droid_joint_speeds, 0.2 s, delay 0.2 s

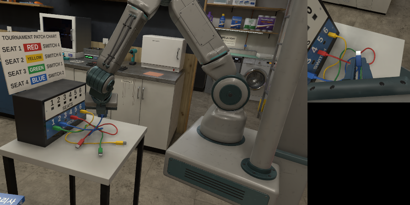R joints -12 35 24 123 -75 55 -33, 496 116 102, 38 -50 -78, -80 -61 0, 13. Torso joints 544. Base. Camera -46 743 453, 43 -84 -33, -87 -48 10

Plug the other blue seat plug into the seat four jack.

[0.23, -0.25, -0.05, 0.24, -0.99, -0.64, -0.30, 1.00, 0.000, 0.000, 0.000, 0.00]
